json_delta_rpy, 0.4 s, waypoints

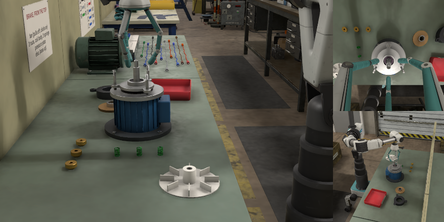R 499 -169 207, 0 0 -100, -50 -87 0, 65, tips 0 -39 199, 34 20 199, -34 19 199. Base. Camera 429 1027 466, -1 -95 -32, -100 1 -1

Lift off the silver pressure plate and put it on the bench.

{"arm": {"position": {"x": 0.9, "y": 0.1, "z": -54.7}, "rotation": {"roll": -0.1, "pitch": -0.2, "yaw": 0.0}, "grip": 0.38, "thumb": {"thumb_x": 0.0, "thumb_y": -0.2, "thumb_z": 0.0}, "index": {"index_x": 0.5, "index_y": -0.3, "index_z": 0.1}, "middle": {"middle_x": -0.3, "middle_y": 0.2, "middle_z": 0.1}}, "base": {"forward": 0.0, "left": 0.1, "turn_left": 0.0}}
